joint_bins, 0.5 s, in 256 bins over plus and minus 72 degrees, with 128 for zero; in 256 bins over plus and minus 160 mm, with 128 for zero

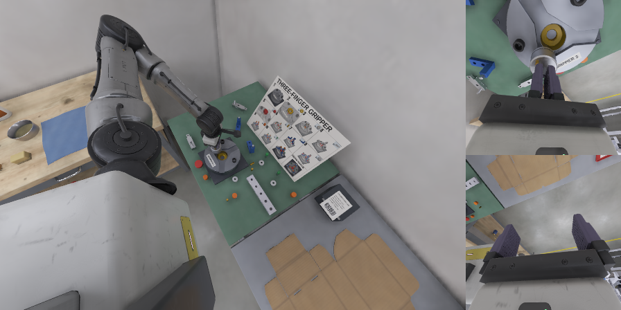R joints 13 122 6 122 128 -89 30, 318 -408 546, 0 0 -100, 0 -100 0, 94. L joints 66 94 -110 140 54 -62 19, 219 399 146, 0 0 -100, -58 -81 0, 7. Torso joints 501. Base. Head 70 66. Camera 180 56 767, 14 38 -91, 94 -34 0

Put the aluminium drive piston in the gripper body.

128 128 128 128 128 128 128 255 127 116 128 127 125 125 141 0 128 128 128 128 128 128
